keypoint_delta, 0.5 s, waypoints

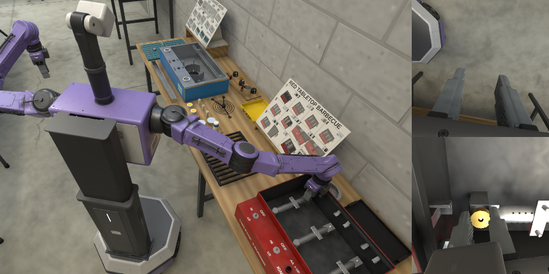R 494 956 582, 0 100 0, -82 0 -57, 24. L -741 736 1090, 0 100 0, -44 0 90, 40. Base. Camera 1052, 4 73 69, 100 -5 0

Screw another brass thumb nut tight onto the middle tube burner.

R500491501513501508488501492 L500500500 B500500500
